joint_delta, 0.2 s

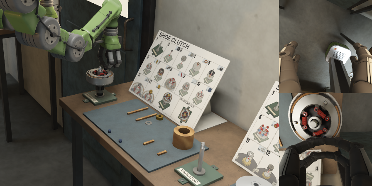R joints -28 34 13 63 124 144 62, 553 64 123, -2 1 -100, 0 100 1, 0, tips 19 -6 129, 18 5 130, -18 5 131, -18 -5 131. L joints 33 -10 75 48 62 -151 139, 443 439 167, 0 0 -100, 34 -94 0, 126, tips 18 74 147, 18 -74 147, -18 -74 147, -18 74 147. Torso joints 796. Base. Camera -273 -1279 762, 54 72 -43, 82 -57 5

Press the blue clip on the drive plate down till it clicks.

R504466551520445568456500t500504497i500491494m500491492r500509493 L501493506503502498501500
